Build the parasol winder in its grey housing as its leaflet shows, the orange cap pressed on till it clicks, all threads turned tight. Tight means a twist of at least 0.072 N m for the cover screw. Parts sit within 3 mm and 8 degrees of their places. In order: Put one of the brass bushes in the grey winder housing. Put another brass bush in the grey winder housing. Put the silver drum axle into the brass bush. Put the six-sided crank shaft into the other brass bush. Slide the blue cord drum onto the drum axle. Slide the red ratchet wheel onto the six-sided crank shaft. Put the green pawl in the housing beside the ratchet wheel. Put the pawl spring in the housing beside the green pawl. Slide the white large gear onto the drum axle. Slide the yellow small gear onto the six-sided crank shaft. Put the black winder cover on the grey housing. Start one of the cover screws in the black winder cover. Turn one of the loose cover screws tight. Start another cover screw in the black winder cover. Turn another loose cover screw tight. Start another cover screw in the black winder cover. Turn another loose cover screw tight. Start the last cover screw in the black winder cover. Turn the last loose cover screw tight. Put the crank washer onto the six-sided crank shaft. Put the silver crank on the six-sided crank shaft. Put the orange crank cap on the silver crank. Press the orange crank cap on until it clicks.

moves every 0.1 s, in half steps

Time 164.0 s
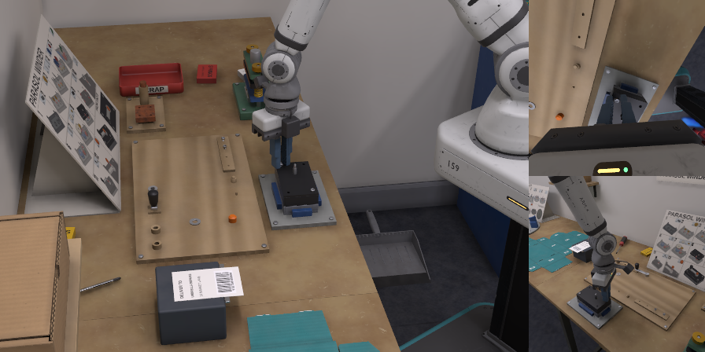C533 R513750636500600500578500562013e555609628

R500500500500410500500
R500500500500434500500
R500500500500464500500
R500500500500486500500
hold
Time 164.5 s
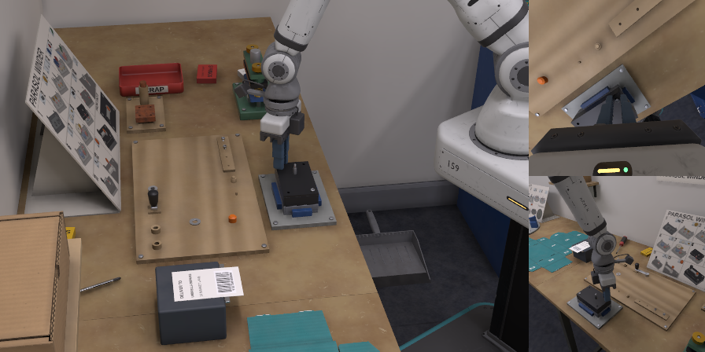C533 R513750635500600500537500593013e555609628

R500500500498500501493
hold
R500500500500502500500
hold
hold
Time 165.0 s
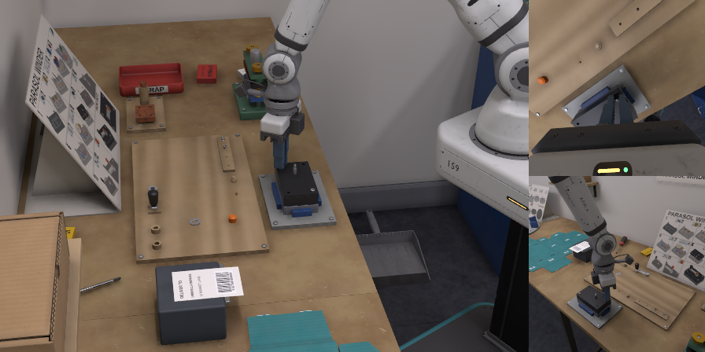C533 R513750635500600500537500593008e555609628

R500500500500500500497
R500500500500500500497
R500500500500500500497
hold
R500500500500506500500
R500500500500534500500
R500500500500566500500
R500500500500590500500
